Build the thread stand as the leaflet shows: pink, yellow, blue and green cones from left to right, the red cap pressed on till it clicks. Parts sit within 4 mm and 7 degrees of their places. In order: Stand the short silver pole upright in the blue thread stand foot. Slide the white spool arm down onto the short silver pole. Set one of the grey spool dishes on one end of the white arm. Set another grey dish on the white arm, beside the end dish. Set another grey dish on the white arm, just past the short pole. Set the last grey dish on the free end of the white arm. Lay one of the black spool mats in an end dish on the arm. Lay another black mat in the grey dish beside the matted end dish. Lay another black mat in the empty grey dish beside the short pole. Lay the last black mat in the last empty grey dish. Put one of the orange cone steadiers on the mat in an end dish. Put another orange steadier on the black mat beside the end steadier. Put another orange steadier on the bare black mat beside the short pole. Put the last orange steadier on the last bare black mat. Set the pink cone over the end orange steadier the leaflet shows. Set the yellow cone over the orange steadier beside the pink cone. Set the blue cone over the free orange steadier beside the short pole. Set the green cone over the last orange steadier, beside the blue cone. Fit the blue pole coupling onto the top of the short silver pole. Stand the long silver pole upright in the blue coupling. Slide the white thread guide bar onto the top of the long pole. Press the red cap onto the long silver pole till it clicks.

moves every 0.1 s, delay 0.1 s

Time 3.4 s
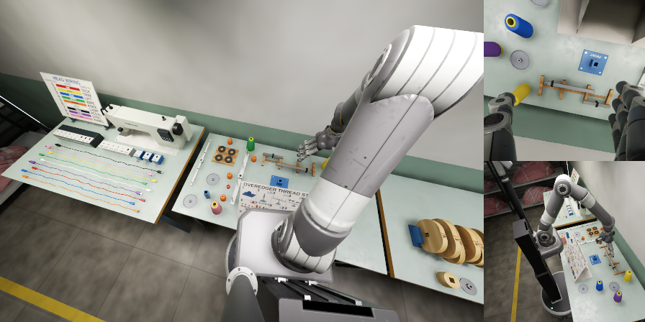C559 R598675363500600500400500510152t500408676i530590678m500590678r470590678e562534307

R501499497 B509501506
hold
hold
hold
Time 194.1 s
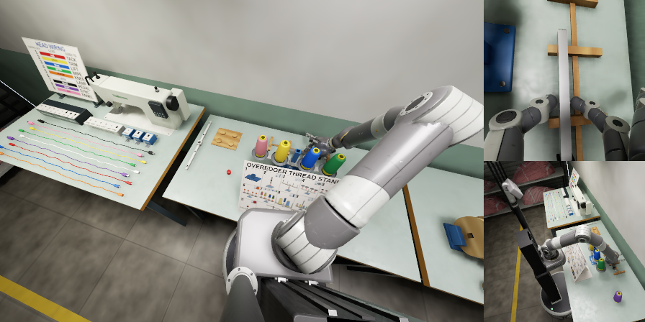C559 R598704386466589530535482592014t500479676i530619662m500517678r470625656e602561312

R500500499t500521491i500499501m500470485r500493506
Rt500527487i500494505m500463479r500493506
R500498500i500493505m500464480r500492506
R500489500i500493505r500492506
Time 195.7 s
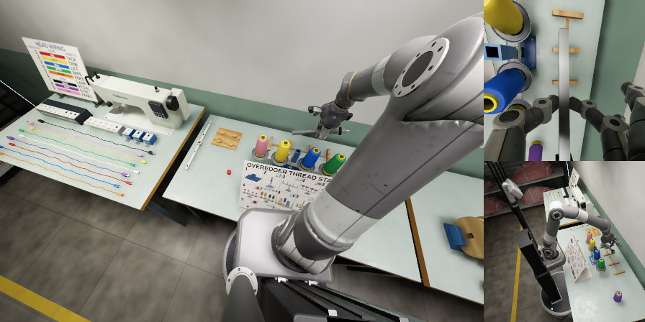C559 R592642379512598517528480594009t500482675i530595676m500514676r470595676e553524285

R471450481491500473500
R464455478491501473500
R458462477491501472500
R454470476491500472500
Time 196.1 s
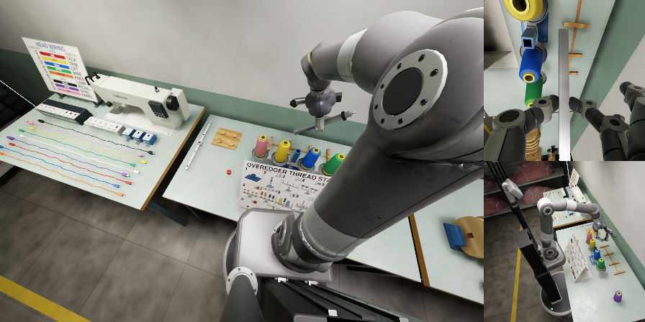C559 R579621370550587505521483596009t500482675i530595676m500514676r470595676e542521276

R450478476492500473500
R449488476492501474500
R449497476491501474500
R455509479492501478500
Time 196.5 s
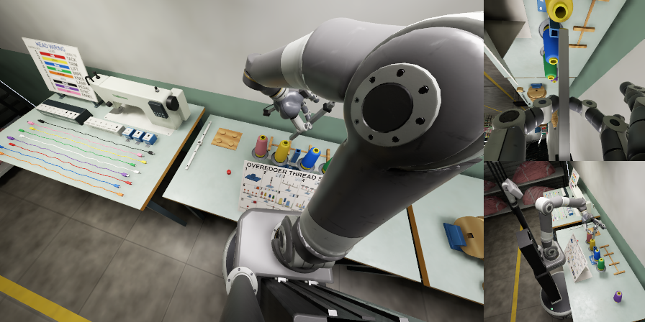C559 R561612360576565497516486598009t500482675i530595676m500514676r470595676e538522280

R467521483494501484500
R482527489496501489500
R492525495
R497518498499500498500
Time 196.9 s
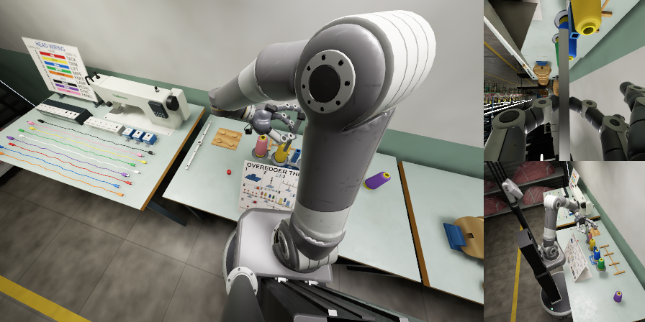C559 R547620353590542491514491599009t500482675i530595676m500514676r470595676e530528299

R500508499499500500500
hold
R500499500
Ri500499500m500465481
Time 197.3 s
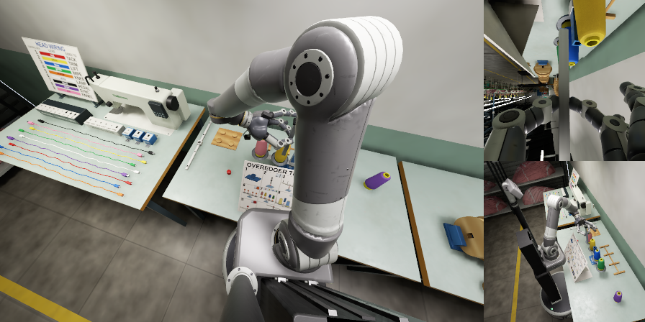C559 R546624352591541491514492599009t500482675i530595676m500514676r470595676e530529301

hold
R502500501
R512501505499501500500
R523502509499502500500
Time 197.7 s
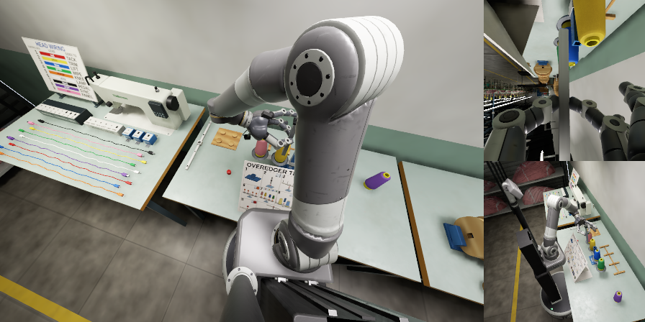C559 R547624353590542491514492599009t500482675i530594676m500514676r470595676e530529301

R532502513499503500500
R535502515499503500500
R532502514499503500500
R525502511499502500500
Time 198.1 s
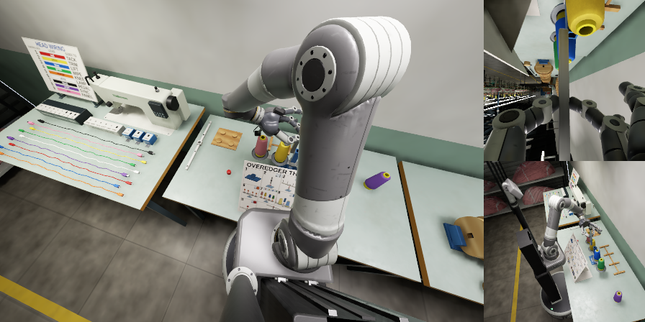C559 R561625358590541485519494598009t500482675i530594676m500514676r470595676e534530304

R514503506
R504503502
R500502500
hold
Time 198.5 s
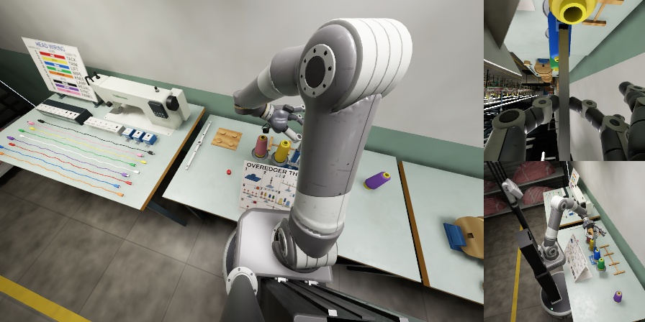C559 R566626361590541484520495598009t500482675i530594676m500514676r470595676e535531306

hold
hold
R500503500
R500508500
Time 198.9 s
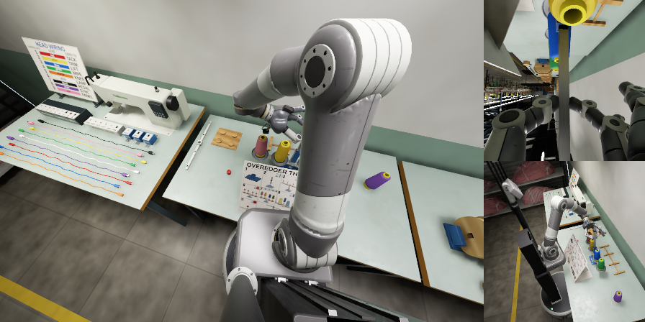C559 R566627361590541484520494598009t500482675i530594676m500514676r470595676e535531306

R500513500
R499517500
R500521499
R500522500
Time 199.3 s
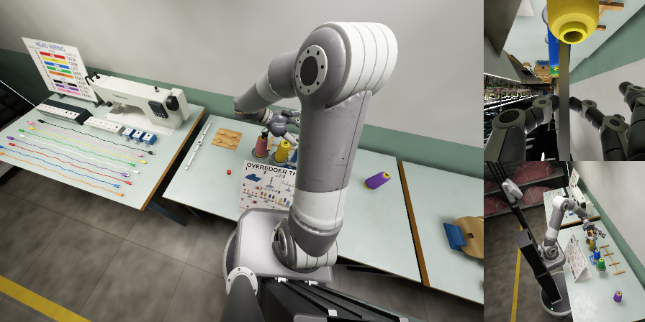C559 R566635361590541484520495598009t500482675i530594676m500514676r470595676e535534311

R500517500
R499511500500500500500
R500505499
R500501500t500526487m500466482
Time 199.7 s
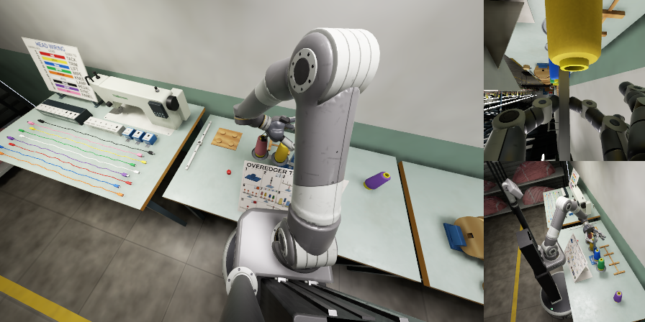C559 R566640361590541484520495598009t500482675i530594676m500514676r470595676e534537315

hold
hold
Rt500514494m500481492
R499499500t500499500m500499500
Rt500498500m500501500
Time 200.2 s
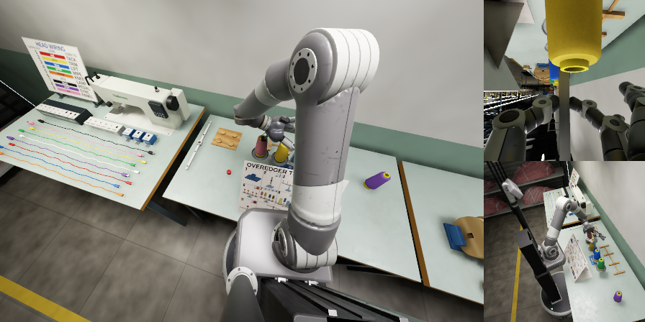C559 R566640361590541484520495598010t500482675i530594676m500515676r470595676e534537315

R497499501t500497500m500502500
R490495502t500497500m500503500
R480492504t500492500i500509496m500508500r500509496
R467493508500501500500t500484501i500516491m500518501r500517491
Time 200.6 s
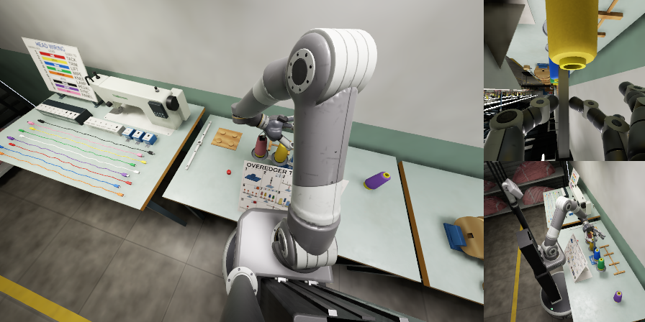C559 R563639361590541484520495598017t500478675i530594676m500518677r470595676e533537315

R458497512500502501500t500480501i500517491m500522501r500517490e485511512
R451502517501506504500t500484500i500516490m500517501r500516489e485516518
R448505519503511507500t500490500i500512491r500514489e484521522
R447509521504516510500i500511491m500504500r500511492
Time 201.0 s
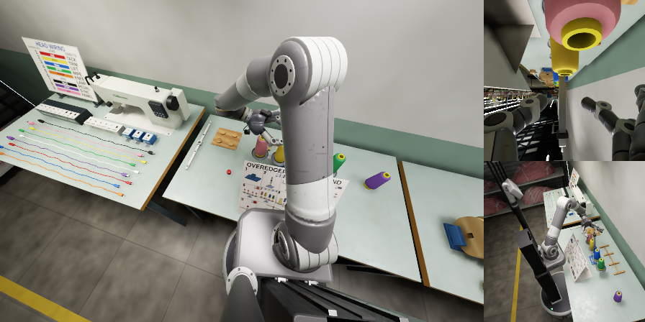C559 R543638367587545479527494596057t500459676i530614665m500540678r470615664e527541320

R447512522506520513500i500508494r500507495
R449514522507521513500
R450516522508521513500t500499500i500502499r500501499
R450518522510521513500
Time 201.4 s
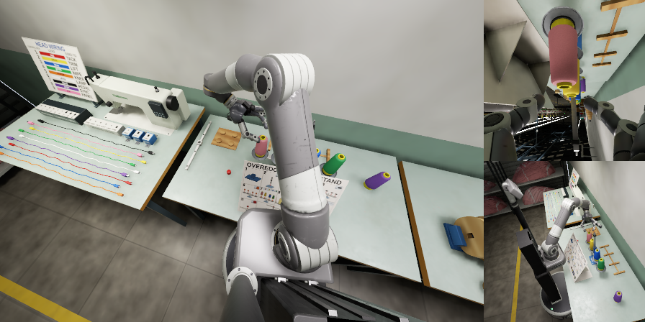C559 R517644378565564460558493581062t500456676i530625657m500542678r470624657e521555333

R451518521511521512500e500526521
R452519521511521511500i500501499e501526519
R452521521512521511500r500502498e500523516
R451522521513521510500e499521513
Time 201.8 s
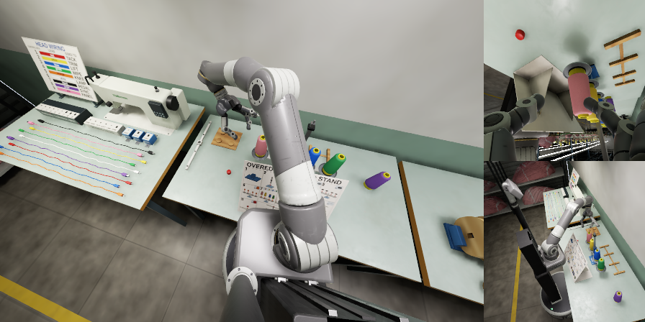C559 R495653387540580455581492558063t500456676i530623658m500542678r470623659e519566340

R452522520513521509500i500502498e498519511
R452523520514521508500r500503497e497516508
R452524520515521507500e496513506
R451525519516521506500e494511505
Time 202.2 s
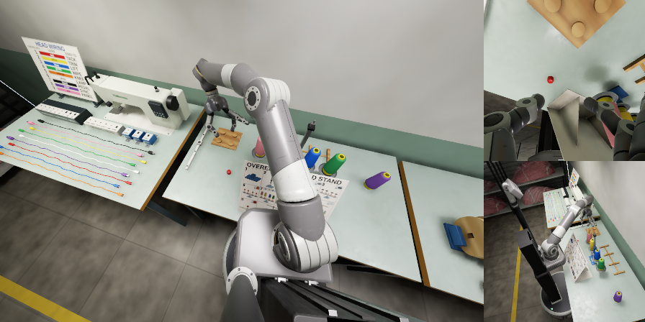C559 R473663396518591463595493529063t500456676i530623659m500542678r470623659e516575345

R452526519516520505500e491511503
R452528518516520504500e487511501
R452530517516521503500e483512499
R453532516517521501500e479515498
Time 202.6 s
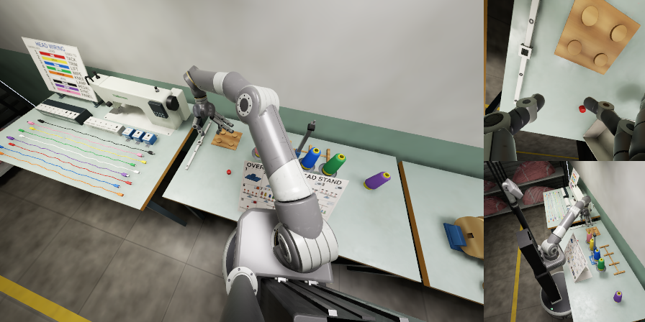C559 R451676404506598480600493497063t500456676i530623659m500542678r470622659e509582345

R456534515516519500500e475519496
R462536513513515500500
R470537510509510500500
R482531507506505501500
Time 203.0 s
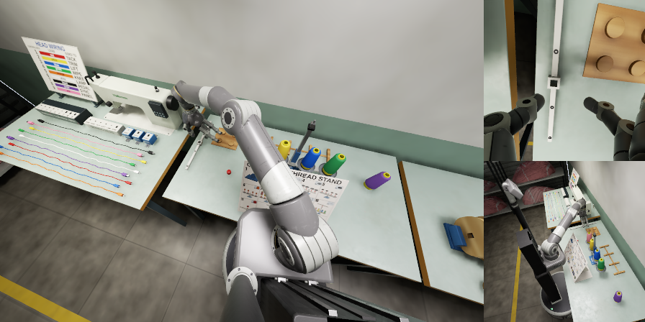C559 R435691410505600496596494474063t500456676i530623659m500542678r470622659e497594344

R493522504503502501500
R499511502
hold
hold
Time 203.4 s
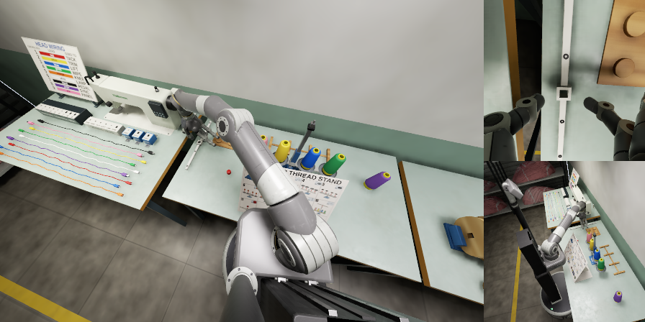C559 R433697411504600498596496472063t500456676i530623659m500542678r470622659e495598344

hold
hold
hold
R501511501t500508500i500502498m500492500r500502498
R502521501t500512500m500488500
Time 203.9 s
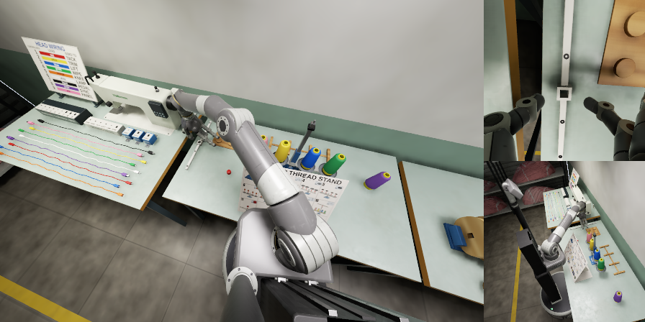C559 R433697411504600499596496472063t500456676i530623659m500542678r470622659e495598344

R501522501t500512500m500488500
R500514500t500512500m500488500r500503497
R500506500t500512500m500488500
Rt500504499m500495499r500503497
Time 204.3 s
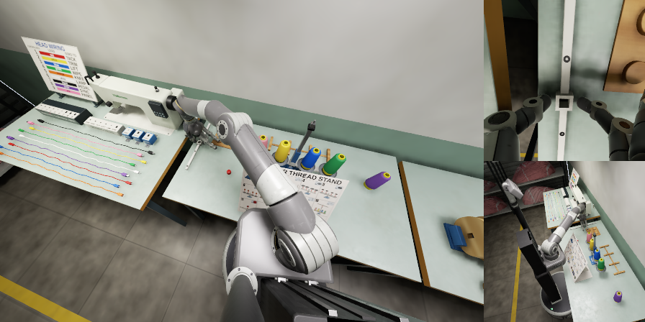C559 R433705411504600499596496472038t500468676i530622660m500529678r470621660e494603344

Rt500513496i500499500m500482494r500500499
Rt500522492i500496503m500469486r500497502
Rt500528488i500494505m500461480r500495504
R500498500i500495504r500495504
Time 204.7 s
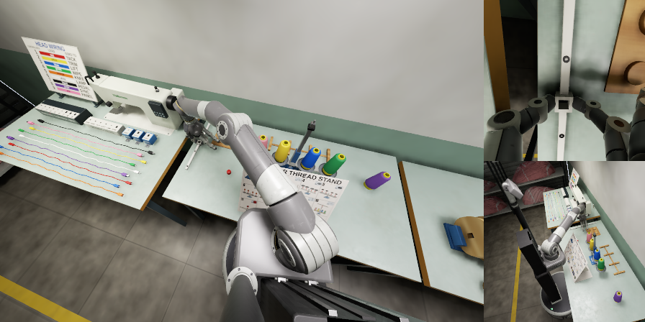C559 R433706411504600499596496472022t500476675i530616665m500521677r470615665e494603344

R501489499t500526489i500496503r500496503
R503478499t500525489i500496503m500463481r500497502
R510465496t500524490i500496503m500463482
R517457492e522455499
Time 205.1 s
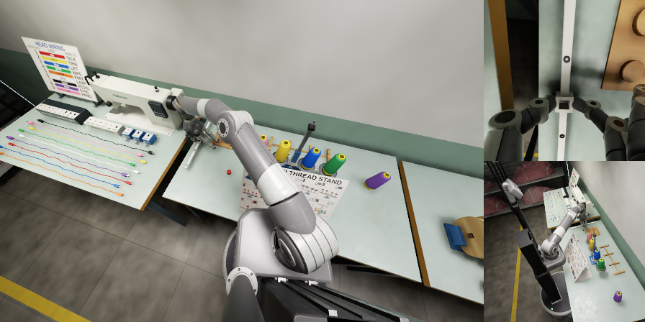C559 R434701411504600499596496472021t500476675i530611668m500521677r470610669e495599344

R525452489500497500500m500464482r500498501e530449498
R531452487500493500500
R535452485499490499500t500523490m500465483r500497502
R537453484499487499500r500496502
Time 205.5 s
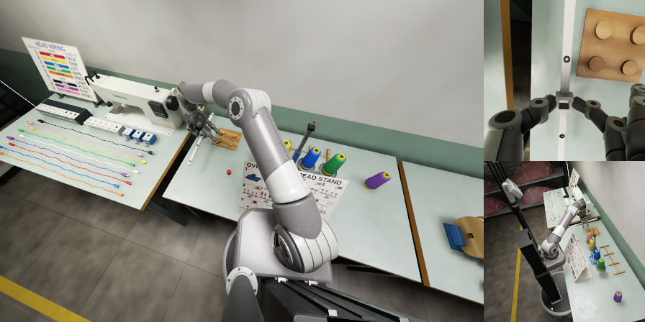C559 R445679406504600500598497479021t500476675i530609670m500521677r470607671e511571341

R538454484499484500500
R539455485499484500500
R540456485499484499500r500496502e535464479
R540457484499484499500
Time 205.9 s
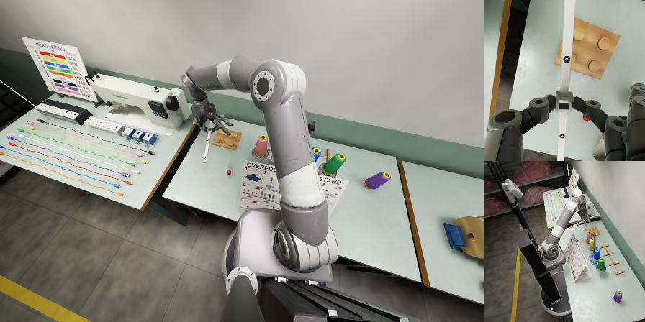C559 R460662400503600501600497499021t500476675i530609670m500521677r470603673e523556334

R541457485499484499500i500499501r500496502
R542458485499484499500
R543459485498483499500r500497501
R543459485498483500500
